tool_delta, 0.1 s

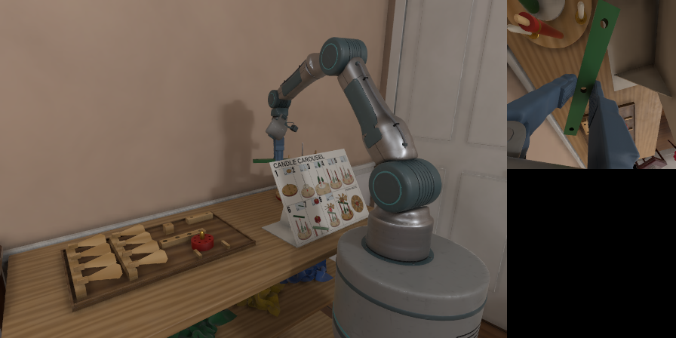R 106 280 1227, 0 99 -11, 9 -11 -99, 25. Base. Camera 507, 0 25 97, 100 0 0

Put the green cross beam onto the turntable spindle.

R545475475501502482475
